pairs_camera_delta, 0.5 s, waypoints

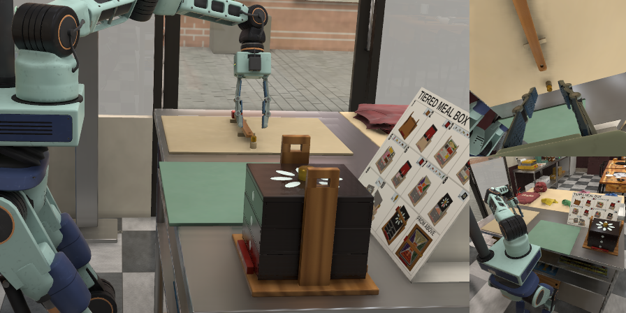R 48 -99 2126, 0 100 -6, 99 1 14, 54. Base. Camera 578, 5 -96 -28

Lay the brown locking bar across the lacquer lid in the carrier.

position x=+1 y=+1 z=+0 rotation rx=-0.1 ry=+0.0 rz=+0.0 | base forward=+0 left=+40 turn_left=+0.0
